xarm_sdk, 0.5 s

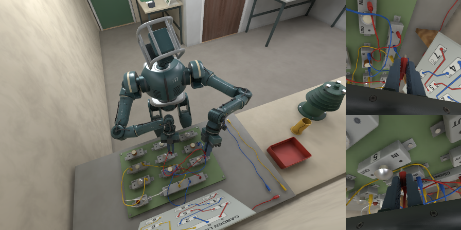R 445 -41 89, 57 -10 -82, 17 99 0, 12. L 553 144 239, 45 -26 -85, 89 23 40, 12. Base. Camera 845 -14 1005, -60 3 -80, 16 98 -9
right.set_servo_cartesian([445.4, -41.5, 89.3, -179.9, 35.1, 170.4])
right.set_gripper_position(93)
left.set_servo_cartesian([553.1, 143.8, 239.1, 154.9, 19.5, 95.4])
left.set_gripper_position(95)
base.move(0.0, 0.0, 0.0)

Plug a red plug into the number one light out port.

right.set_servo_cartesian([445.3, -41.3, 88.6, -179.9, 35.1, 170.5])
right.set_gripper_position(1)
left.set_servo_cartesian([522.0, 92.4, 133.6, 175.5, 39.2, 115.5])
left.set_gripper_position(0)
